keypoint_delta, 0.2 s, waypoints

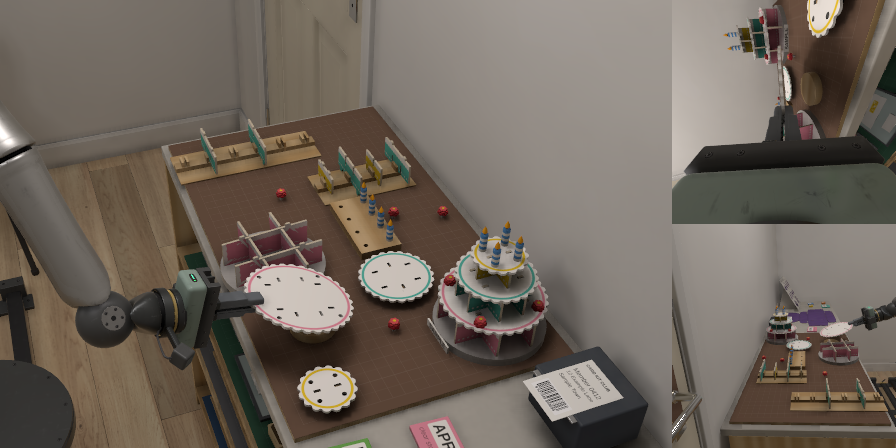R -114 894 949, 85 28 46, -25 96 -14, 3. Base. Camera 1004, 1 62 79, 100 -1 0

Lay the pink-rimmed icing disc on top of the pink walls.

R458478485498493505501485507 B500500500
